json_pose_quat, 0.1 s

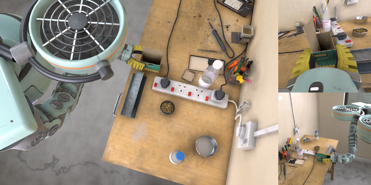R 110 475 817, 68 71 -18, 72 -70 -1, 47. Camera 506 230 1747, -28 15 -95, 49 87 0
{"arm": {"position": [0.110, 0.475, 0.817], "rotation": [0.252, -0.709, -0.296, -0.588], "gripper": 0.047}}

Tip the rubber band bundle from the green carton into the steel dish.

{"arm": {"position": [0.110, 0.475, 0.836], "rotation": [0.252, -0.709, -0.296, -0.589], "gripper": 0.043}}
